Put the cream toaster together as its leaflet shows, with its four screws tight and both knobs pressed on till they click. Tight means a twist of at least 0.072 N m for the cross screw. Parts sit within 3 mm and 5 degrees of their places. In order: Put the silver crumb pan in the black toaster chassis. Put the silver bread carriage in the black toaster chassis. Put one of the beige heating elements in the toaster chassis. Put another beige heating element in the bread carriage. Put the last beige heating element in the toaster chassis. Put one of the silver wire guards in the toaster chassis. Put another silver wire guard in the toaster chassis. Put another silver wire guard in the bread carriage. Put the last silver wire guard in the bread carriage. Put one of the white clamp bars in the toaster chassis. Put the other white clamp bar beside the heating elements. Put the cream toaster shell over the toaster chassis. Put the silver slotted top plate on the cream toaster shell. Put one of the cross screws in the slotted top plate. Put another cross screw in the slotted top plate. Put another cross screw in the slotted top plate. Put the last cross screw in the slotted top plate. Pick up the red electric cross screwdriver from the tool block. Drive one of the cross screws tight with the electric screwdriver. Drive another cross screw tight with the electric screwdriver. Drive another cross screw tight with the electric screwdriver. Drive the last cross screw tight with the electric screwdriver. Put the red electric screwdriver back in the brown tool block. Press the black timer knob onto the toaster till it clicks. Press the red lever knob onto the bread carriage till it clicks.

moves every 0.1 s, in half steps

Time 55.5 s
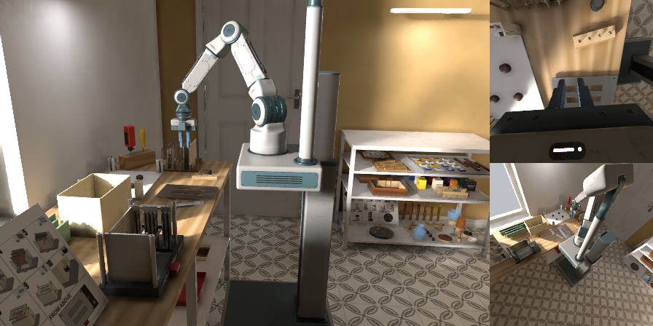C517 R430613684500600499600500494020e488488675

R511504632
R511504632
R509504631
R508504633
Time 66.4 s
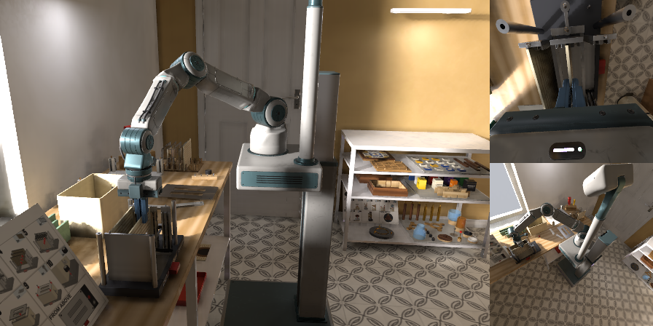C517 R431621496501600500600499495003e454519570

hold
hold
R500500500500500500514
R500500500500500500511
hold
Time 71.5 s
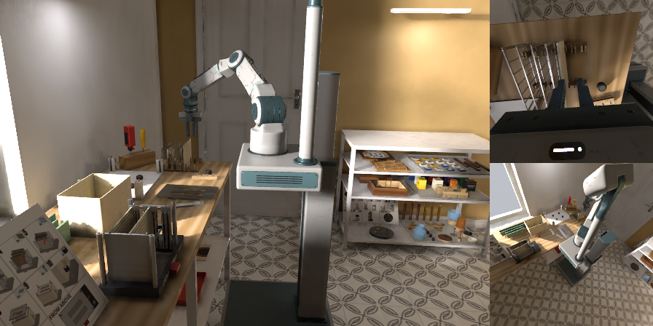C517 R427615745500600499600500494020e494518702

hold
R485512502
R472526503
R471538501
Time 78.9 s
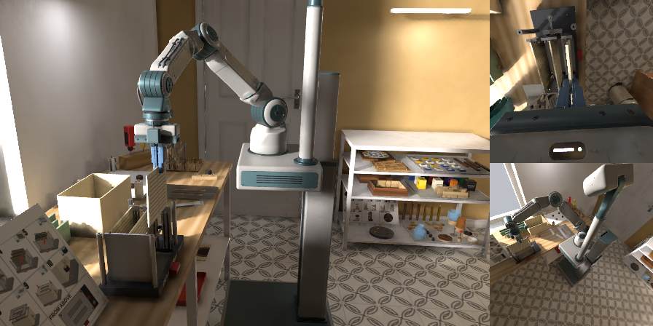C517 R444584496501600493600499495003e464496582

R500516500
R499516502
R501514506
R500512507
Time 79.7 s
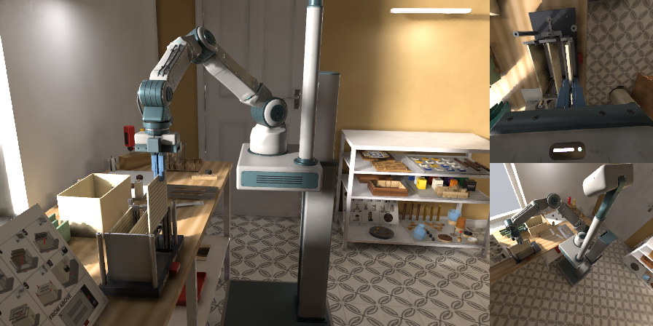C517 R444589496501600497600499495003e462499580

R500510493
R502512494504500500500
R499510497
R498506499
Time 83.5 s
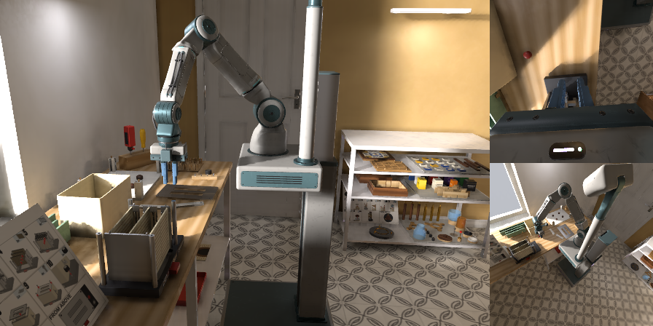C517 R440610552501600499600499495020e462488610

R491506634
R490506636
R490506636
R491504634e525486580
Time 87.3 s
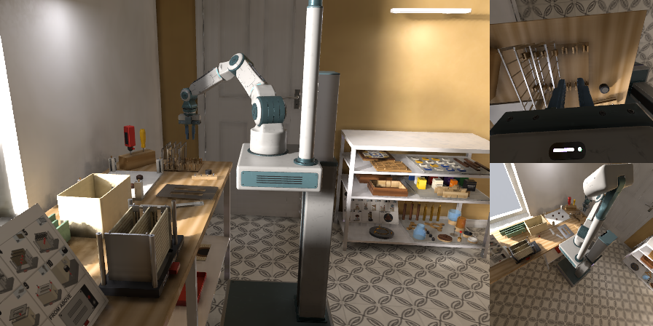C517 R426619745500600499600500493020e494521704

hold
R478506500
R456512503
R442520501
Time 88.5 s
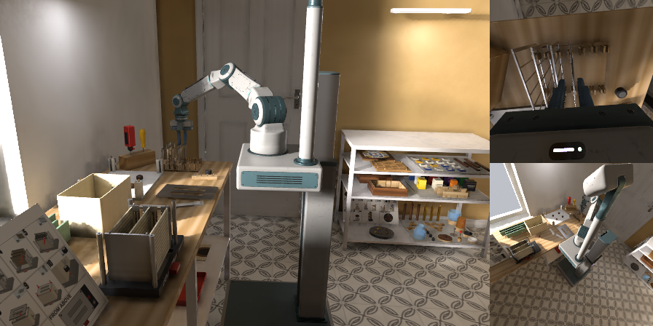C517 R415627746500600499600500493020e483532704

hold
hold
R500500500
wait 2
R500476500
R500452500
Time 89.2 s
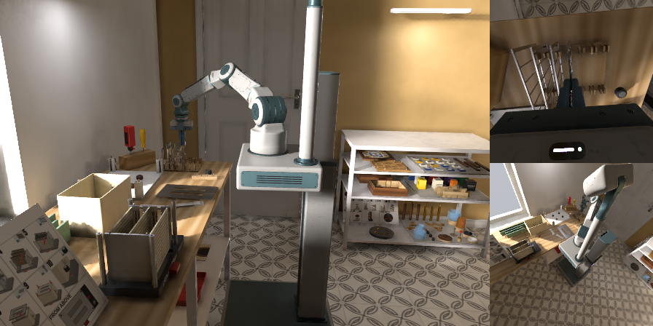C517 R415626746500600499600500493002e484532704

R500428500
R501420498
R499398494
R501386484e520440480
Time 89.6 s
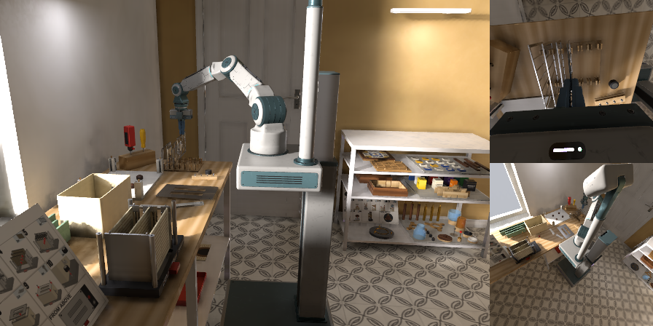C517 R415610746499600499600500493002e485522701

R503400447e528428475
R504432408
R501462380
R503480369497500501500
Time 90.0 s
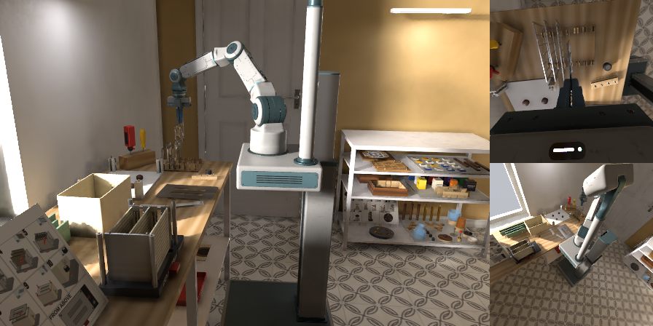C517 R415594730499600500600501493002e491507694

R502490366
R502492366
R503492365
R503492365e504454453
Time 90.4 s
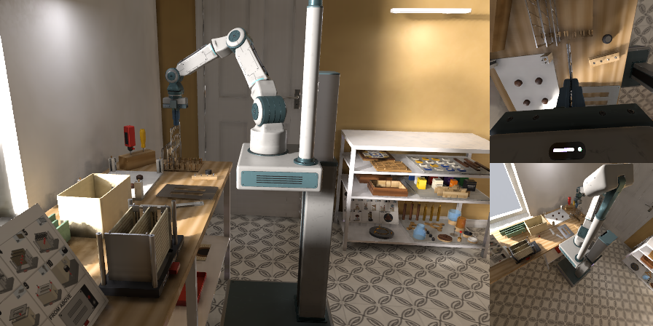C517 R416592703499600499600501493002e493494684

R504490367
R502490366496498500500
R502492366
R502492366
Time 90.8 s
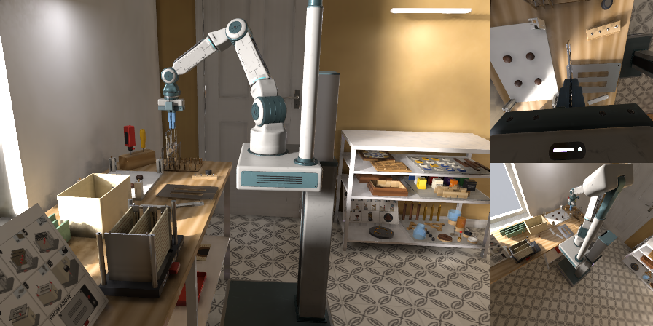C517 R416590675499600497600501494002e492486673

R504490367
R502490366
R502492366
R502492366497500501500e481486455
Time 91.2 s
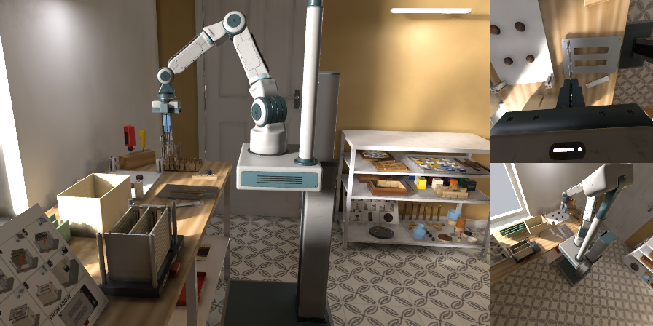C517 R417589648500600497600500494002e489480661

R502490366
R503490369
R502492366
R502492366498500499500
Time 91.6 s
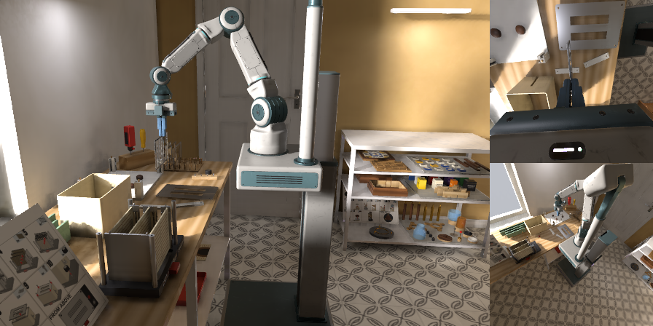C517 R418587621500600496600500494002e485477651

R504492367
R503490369497500501500
R502492366497498501500
R502492366
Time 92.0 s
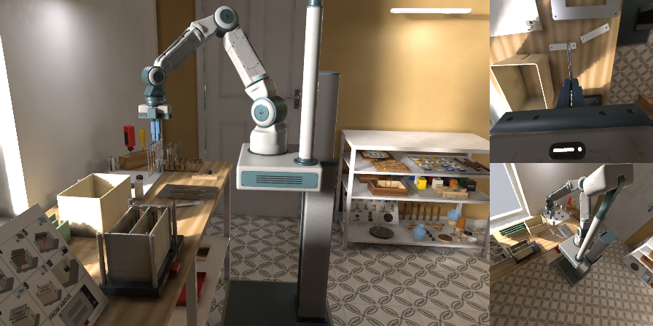C517 R418585594500600495600500494002e478478640

R502492366
R502490366497500501500e456520446
R504490367
R503492369497500501500
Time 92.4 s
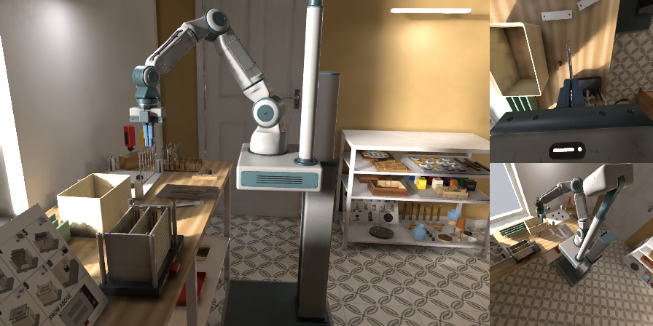C517 R419583566500600495600499495002e469482628

R502492366
R502492366
R504492367497500501500
R504492367
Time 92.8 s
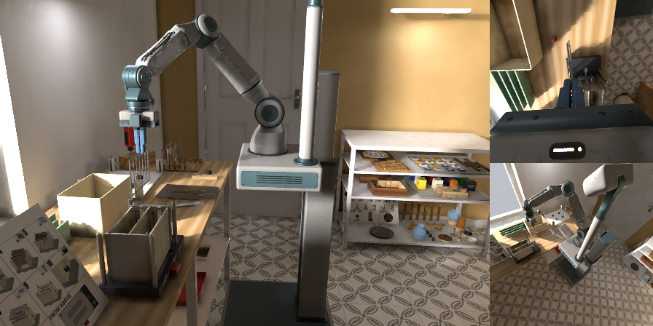C517 R419582539501600494600499495002e461488612

R504490367
R502492366e475552408
R504494367497500501500e479558406
R503498376
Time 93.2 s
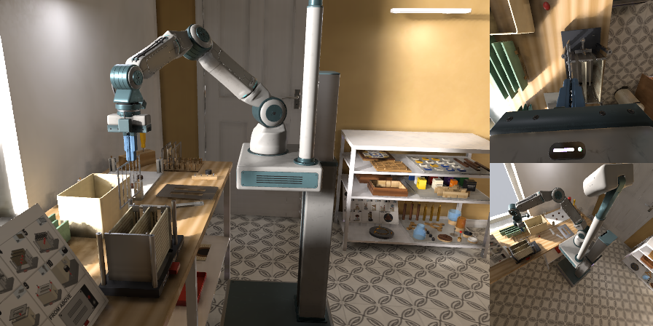C517 R420581512501600494600499495002e456499593

R504512405
R501522439
R500518474
hold
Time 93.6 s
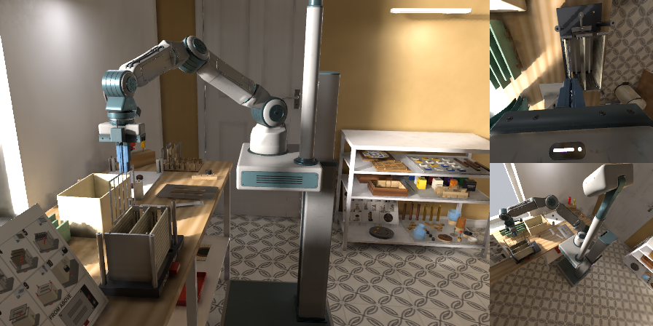C517 R420584498501600493600499495002e455507581

R500500500499498502500
hold
hold
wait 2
R501498503
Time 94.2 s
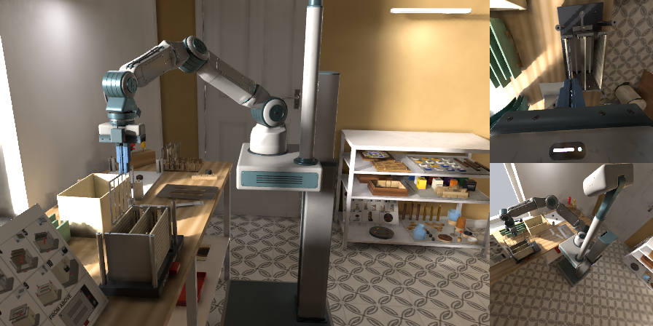C517 R420584497500600493600500496002e455507581

hold
hold
hold
R500506500499500497500
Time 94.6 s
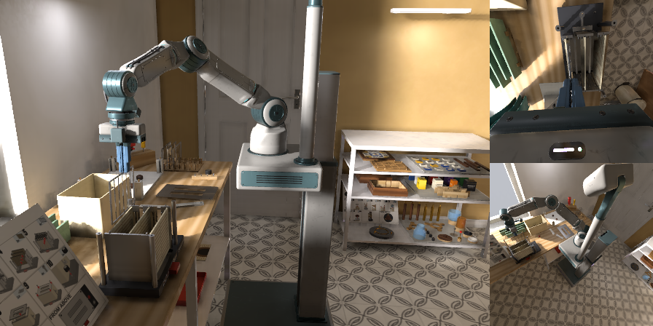C517 R420584497500600493600499496002e455507581

R499514502498500496500
R499518502
R501516503
R501514506
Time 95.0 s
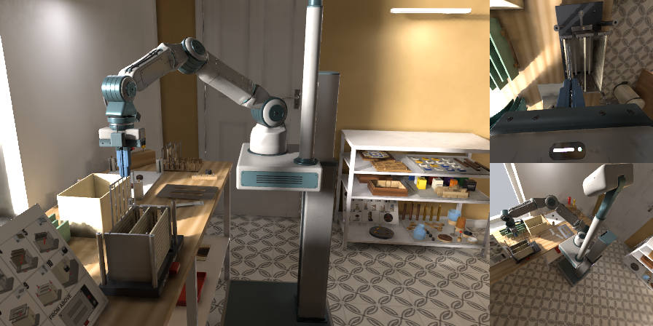C517 R420587498502600492600498496002e454508581

R500512507
R500510504503500499500
R499508497506500499500
R500510493510500499500
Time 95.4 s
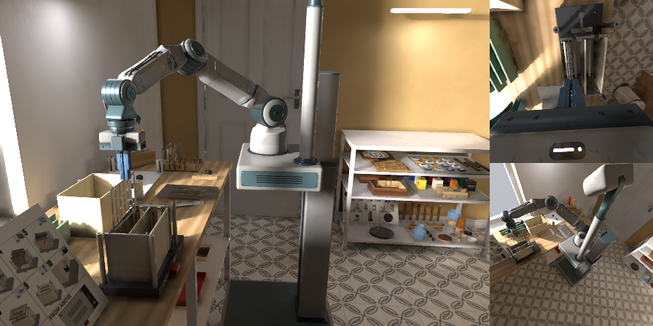C517 R420589498502600494600497495002e453509580

R500512493510500499500
R500512493507500500500
R499510494504500500500
R500508496
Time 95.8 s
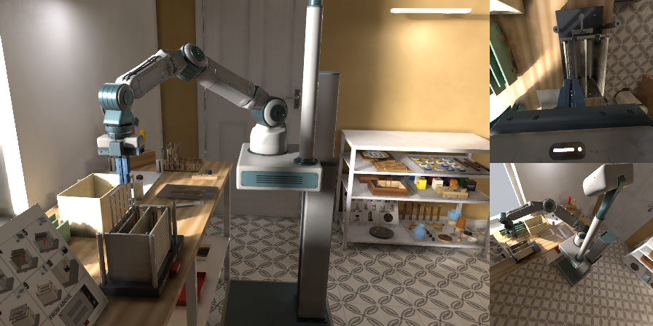C517 R420592496503600499600497496002e454513576

R501508498
hold
hold
R500500500
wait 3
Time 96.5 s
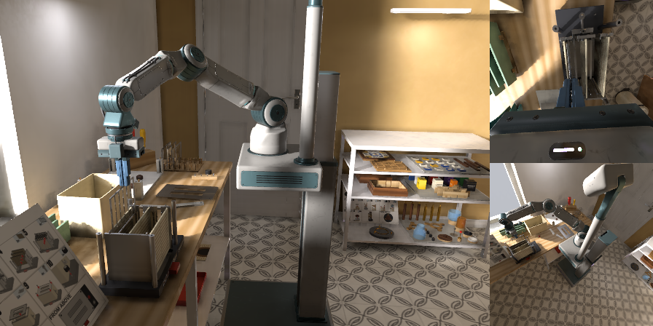C517 R420593496502600499600498495002e454513575

R499518502
R499540502
R499566502
R500576500
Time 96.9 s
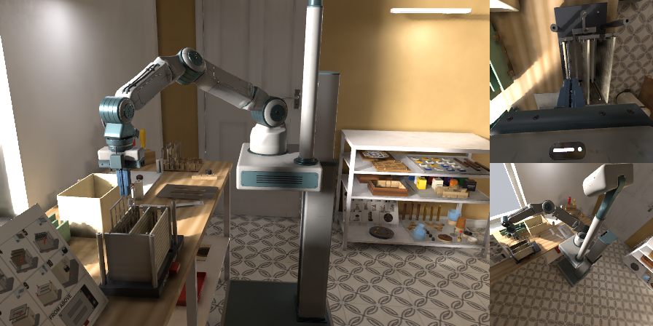C517 R420602497503600499600497495002e452516574

R502574501
R501560498
R502544501
R502530501e491518499
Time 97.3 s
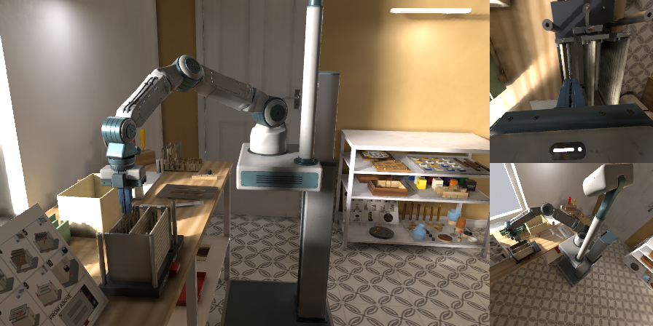C517 R420614496502600499600498495002e451522572

R502516501
hold
hold
R500498500
R500498500500500500514
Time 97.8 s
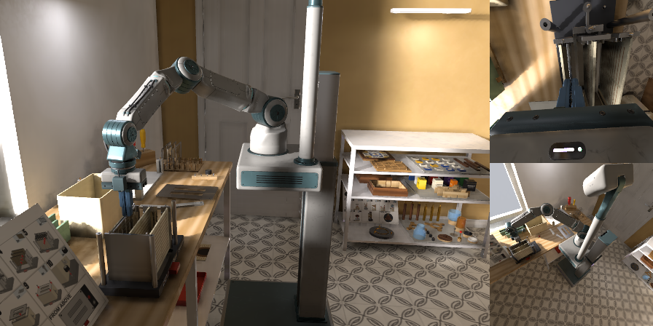C517 R420615496502600499600498495002e450523573

R500498500500500500512
hold
R499500502
hold
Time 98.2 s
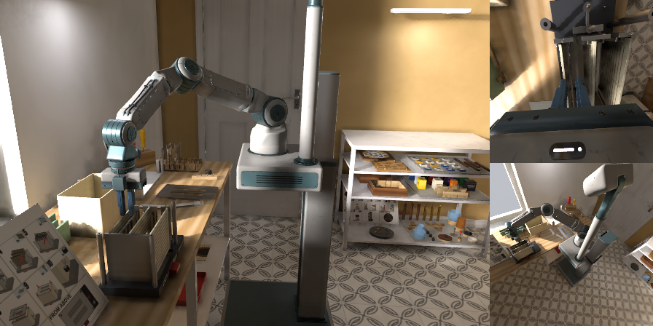C517 R420615496502600499600498495014e450523573

hold
hold
R501482517
R500464540500500500506
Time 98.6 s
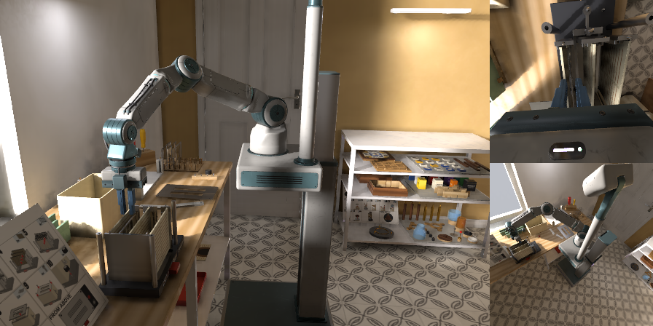C517 R420613498502600499600498495014e450522574

R498462582
R498478615
R498492634
R500498638e499440602
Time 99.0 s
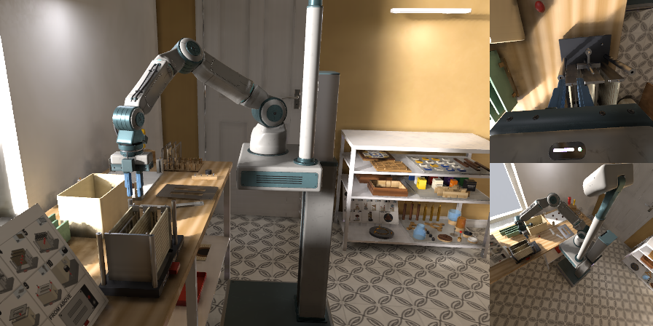C517 R420609521502600499600498495020e449508590

R502502639e503448599
R500504638e510454596
R499504639e516458591
R499504639500502500500e520462588
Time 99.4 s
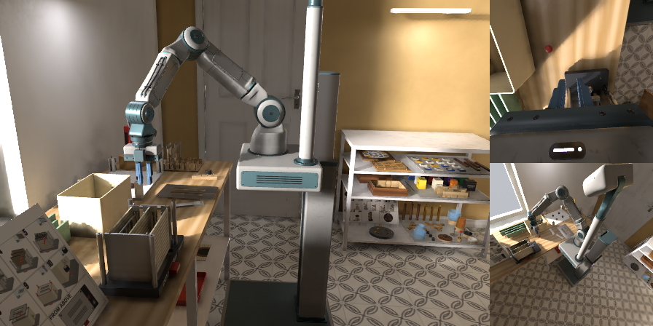C517 R420610550502600499600498495020e451498610

R497506638e522466585
R498506637e524472582
R498506637e527476581
R500506638e529478580
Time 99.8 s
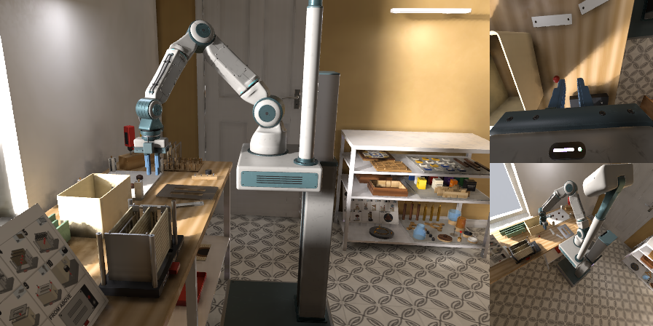C517 R420611578501600498600499494020e457492627

R500506638e531482579
R500506638e533486575
R500506638e534490574
R499506639e534494574
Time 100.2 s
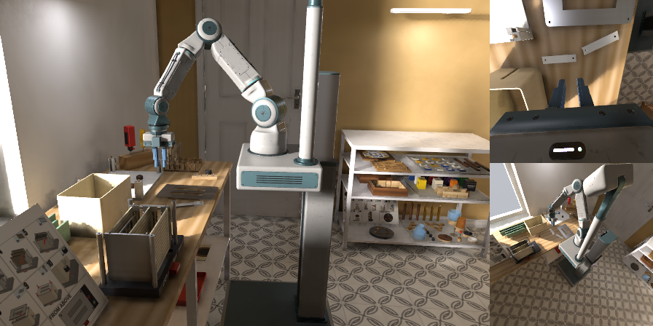C517 R420612606501600498600499494020e463488643

R499506639e534498574
R498506637e535502572
R498506637e536506570
R500506638e537510569
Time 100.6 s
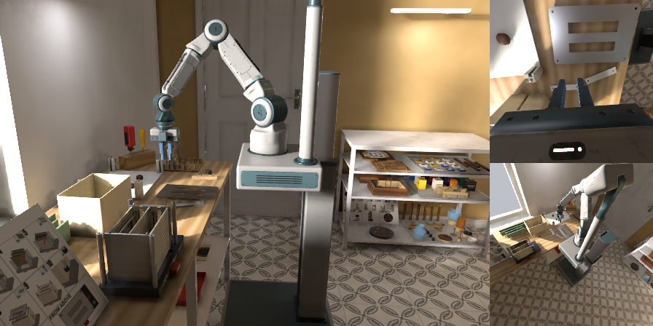C517 R419614634501600498600499495020e471489658

R499506639502502501500e537514569
R500506638e537518569
R500506638
R500506638
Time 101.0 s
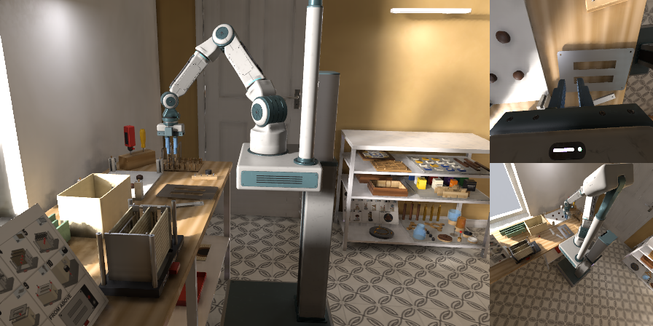C517 R419615662500600498600500494020e479492672

R500506638
R498506637
R498506637
R498506637e527544558
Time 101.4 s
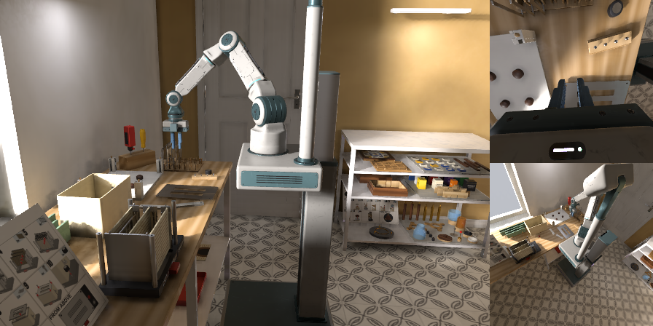C517 R419616690500600498600500494020e485499684

R498506637e524548556
R498506637e520552551
R498506637e513554546
R498506637e510560544
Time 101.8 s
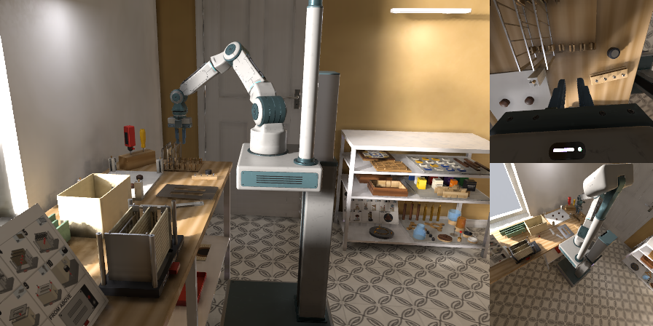C517 R419617718500600498600500494020e489509695

R498506637
R500508630
R499506606
R498504577
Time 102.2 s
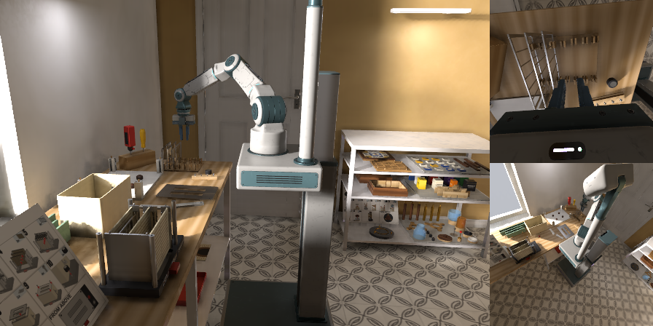C517 R419619743500600498600500494020e489523703

R498500541
hold
hold
R500500500
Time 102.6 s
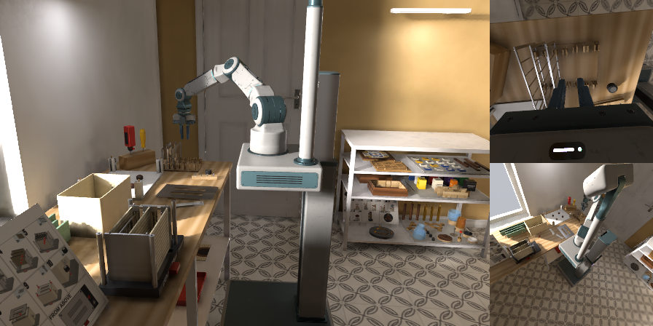C517 R419619746500600499600500494020e488526703

R497502501
R478506500
R457510501
R446520503500502500500
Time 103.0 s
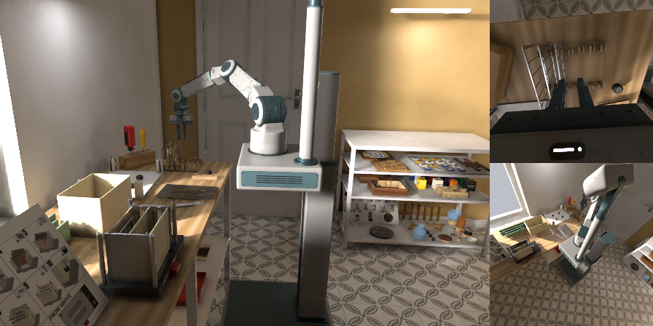C517 R413620746500600499600500494020e484529703

R450526504
R468532501
R487532499
R498522499
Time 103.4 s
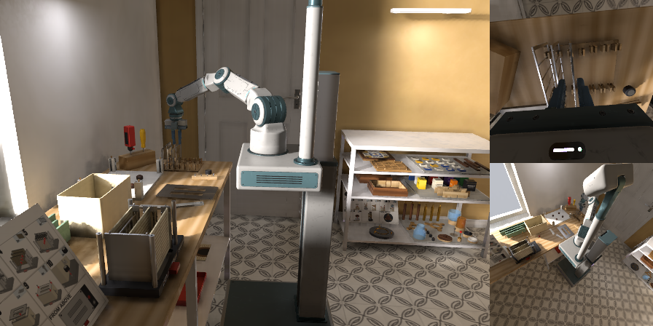C517 R408627747500600499600500493020e477537702

R500508500
hold
R500500500502500501480
hold
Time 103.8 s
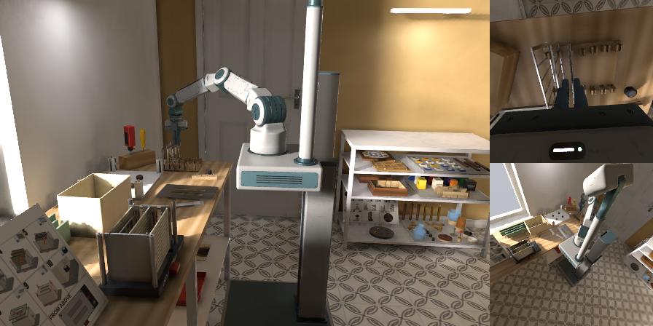C517 R408627747499600499600501493002e477537702

R500500500500500500500
hold
hold
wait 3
R501500498
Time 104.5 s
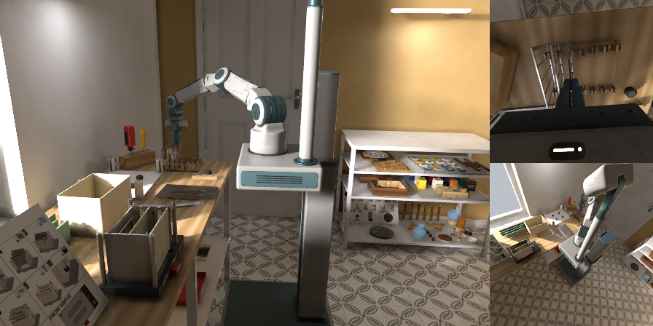C517 R408627747499600499600500493002e477537702

hold
hold
hold
R500476500
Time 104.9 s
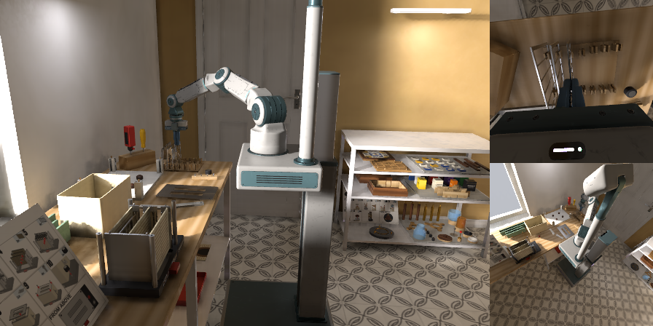C517 R408627747499600499600500493002e477537702

R500452500
R500428500
R501418498e513462494
R500396496e515452491
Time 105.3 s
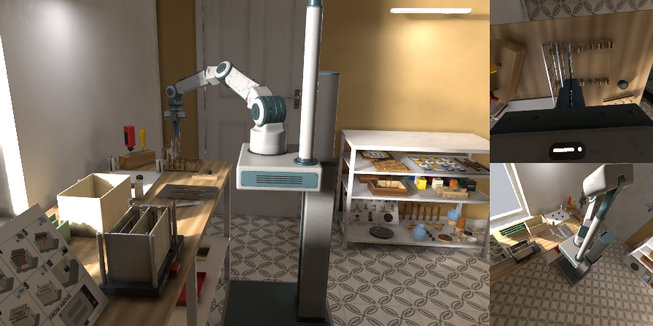C517 R408612746499600499600501493002e479530701

R504384483
R508402443
R512434403
R516464378
